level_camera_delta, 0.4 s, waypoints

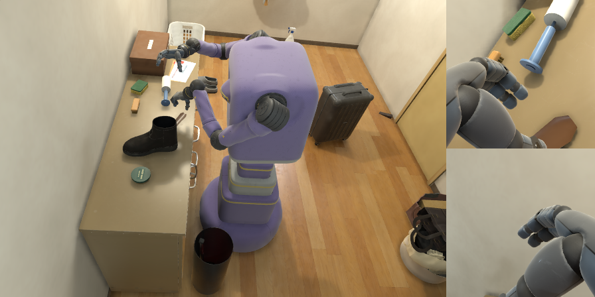R -154 828 1207, -4 31 -95, -94 -33 -7, 83, tips 17 -11 104, 26 92 107, 7 92 107. L -104 1103 1258, 1 100 0, 90 -1 -43, 49, tips 17 -8 106, 26 -72 106, 7 -72 106. Camera 1985, 8 75 66, 99 -11 0

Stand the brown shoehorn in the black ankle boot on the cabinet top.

R500500500 L506570499500499500501t500500500i500500500m500500500
